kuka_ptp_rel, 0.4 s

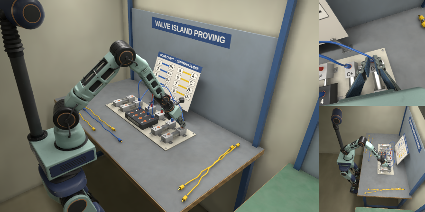R joints 20 42 12 107 -7 -3 -7, 664 -88 80, 59 0 -81, 1 -100 0, 15. Torso joints 420. Base. Camera -257 -981 899, 56 67 -48, 77 -63 2

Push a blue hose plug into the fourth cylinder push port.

PTP_REL {A1 -0.09, A2 1.97, A3 -0.17, A4 -1.39, A5 -0.18, A6 0.50, A7 -0.20}
GRIP(0.0)
